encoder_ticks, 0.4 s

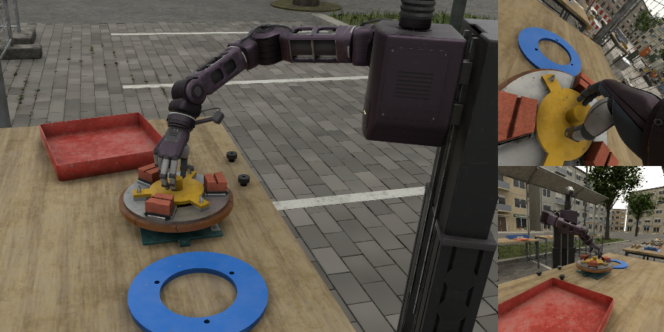R joints 85 18 -106 78 109 -39 -32, 523 66 109, 0 0 -100, 17 99 0, 50, tips 13 8 105, 20 71 105, 5 71 105, -9 34 56, -18 33 50. Torso joints 739. Base. Camera 200 1103 651, 14 -90 -42, -98 -17 4
3021,2255,842,2932,3291,1609,1683,50,13,8,105,20,71,105,5,71,105,-9,34,56,-18,33,50,739,0,0,2048

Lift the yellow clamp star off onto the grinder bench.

3016,2256,843,2931,3288,1612,1680,48,13,11,105,20,68,105,5,68,105,-9,33,56,-18,33,50,739,0,0,2048
